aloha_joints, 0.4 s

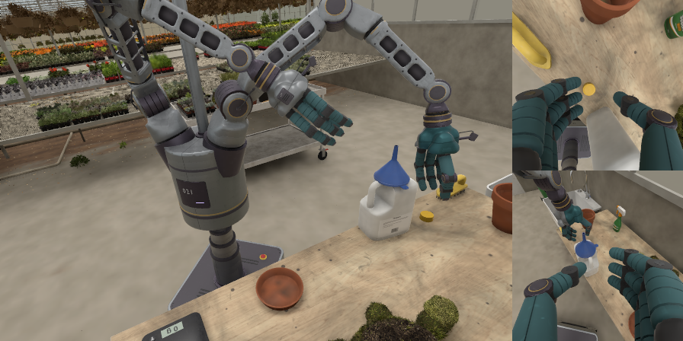R joints -45 44 33 111 135 -5 -81, 189 609 449, -11 78 -62, 98 18 5, 49, tips 0 -40 232, 37 37 235, 0 37 235, -37 37 235. L joints -51 -34 -133 89 -19 37 107, 8 971 149, 18 17 -97, 96 18 21, 70, tips 0 51 232, 37 -48 234, 0 -48 234, -37 -48 234. Torso joints 242. Camera 1056 690 784, -81 -34 -49, -33 94 -10
[-0.890, -0.596, -2.330, 1.556, -0.334, 0.643, 1.873, 0.35, 0.000, 0.051, 0.232, 0.037, -0.048, 0.234, 0.000, -0.048, 0.234, -0.037, -0.048, 0.234, -0.788, 0.760, 0.579, 1.935, 2.352, -0.091, -1.418, 0.24, 0.000, -0.040, 0.232, 0.037, 0.037, 0.235, 0.000, 0.037, 0.235, -0.037, 0.037, 0.235, 0.242]

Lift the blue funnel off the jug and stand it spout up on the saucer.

[-1.061, -0.709, -2.392, 1.460, -0.618, 0.784, 2.334, 0.35, 0.000, 0.051, 0.232, 0.037, -0.048, 0.234, 0.000, -0.048, 0.234, -0.037, -0.048, 0.234, -0.872, 0.956, 0.674, 1.676, 2.356, -0.305, -1.488, 0.25, 0.000, -0.041, 0.232, 0.037, 0.038, 0.235, 0.000, 0.038, 0.235, -0.037, 0.038, 0.235, 0.242]
